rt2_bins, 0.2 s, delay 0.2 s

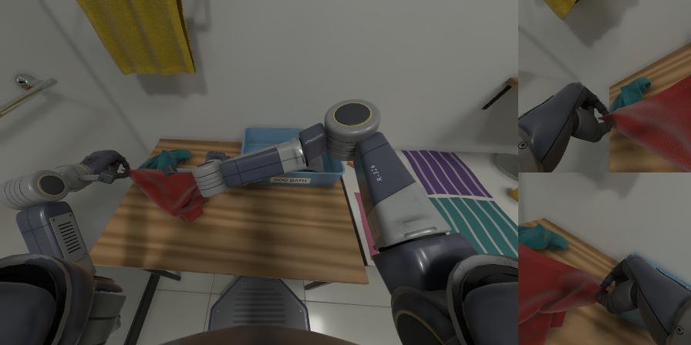R 484 164 132, 19 21 -96, 98 0 20, 0, tips 16 38 123, 16 56 124, 6 45 63, -10 43 56, -22 41 51. L 461 440 166, 31 2 -95, -94 -12 -31, 0, tips 14 -38 123, 16 -56 124, 6 -45 62, -10 -43 56, -22 -42 51. Base. Head 0 52. Camera 108 1 616, 61 0 -79, 0 -100 0

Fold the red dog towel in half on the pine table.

0 130 126 148 126 119 128 255 128 128 128 128 128 128 128 128 128 128 128 128 128 128 128 131 134 141 133 122 132 255 128 128 128 128 128 128 128 128 128 128 128 128 128 128 128 128 128 128 128 128
